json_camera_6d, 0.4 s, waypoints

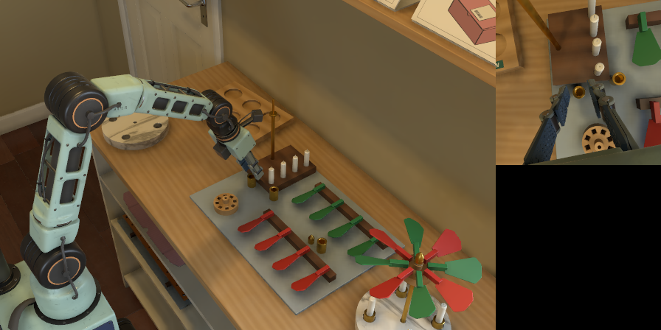R 9 8 1621, 31 49 81, 69 47 -55, 35. Base. Camera 2019, -2 -75 -67
{"arm": {"position": [0.009, 0.008, 1.621], "rotation": [0.655, -0.731, 0.191, 0.689, 0.473, -0.549], "gripper": 0.035}, "base": [0.000, 0.000, 0.000]}

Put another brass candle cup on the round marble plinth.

{"arm": {"position": [0.009, 0.022, 1.636], "rotation": [0.655, -0.731, 0.191, 0.689, 0.473, -0.549], "gripper": 0.035}, "base": [0.000, 0.000, 0.000]}
